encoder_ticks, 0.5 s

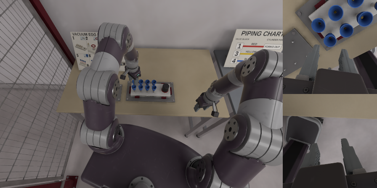R joints 0 34 23 105 0 18 -32, 420 -189 173, 0 0 -100, 53 -85 0, 44. L joints 9 34 34 83 0 29 -35, 465 256 172, 0 0 -100, -44 -90 0, 40. Torso joints 884. Base. Camera 5 24 893, 46 18 -87, 36 -93 0
2047,2439,2313,3238,2045,2249,1687,44,2155,2432,2438,2998,2046,2372,1646,40,884,0,0,2048

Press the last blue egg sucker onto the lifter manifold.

2047,2439,2312,3238,2045,2249,1687,44,2155,2396,2422,3014,2047,2413,1647,40,884,0,0,2048
